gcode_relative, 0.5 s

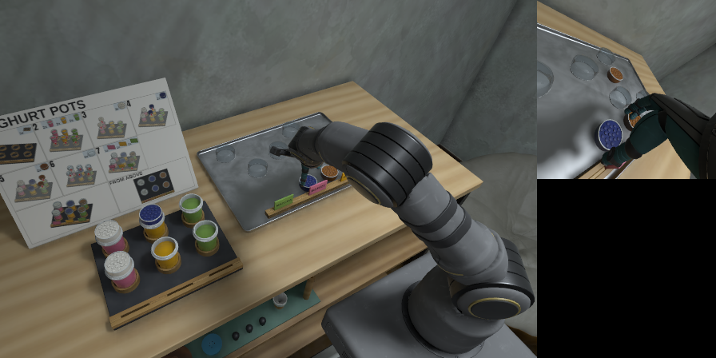R 517 -8 59, 0 1 -100, 53 -85 0, 69, tips 12 -2 105, 18 80 105, 3 80 105. Base. Camera 6 435 738, 58 -36 -73, -48 -88 5

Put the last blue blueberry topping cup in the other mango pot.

G91 G1 X0.4 Y0.0 Z-11.3 A0.0 B0.0 C0.0 S69.7
